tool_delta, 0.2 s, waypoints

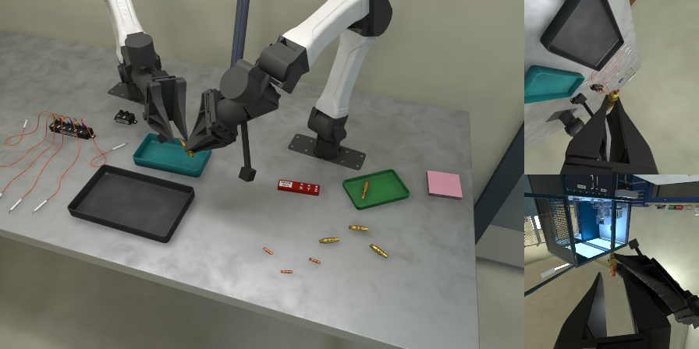R -174 574 647, 54 0 -84, 82 22 52, 27. L -143 575 614, -85 52 10, -51 -78 -37, 11. Camera 763, 0 73 69, 100 0 0

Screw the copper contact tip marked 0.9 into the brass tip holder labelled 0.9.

R498499499499500451500 L500500500500500500495
